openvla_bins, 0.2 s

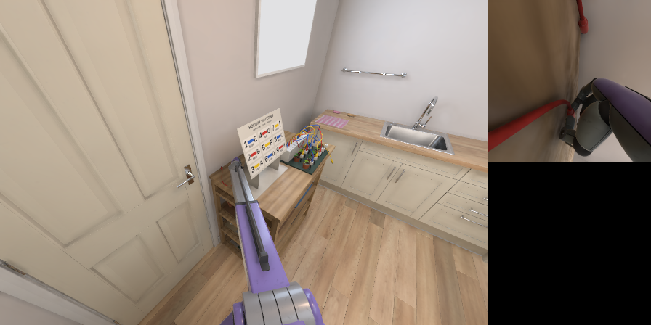R -25 26 1298, 58 16 80, -67 -47 58, 0, tips 17 37 102, 19 61 103, 6 36 85, -8 31 76, -18 32 69. Base. Head -40 36. Camera 1696, 0 -81 -59

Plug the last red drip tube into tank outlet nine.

128 125 126 128 128 128 1 129 133 125 130 123 124 128 127 126 128 128 127 129 128 126 128 128 128 128 128
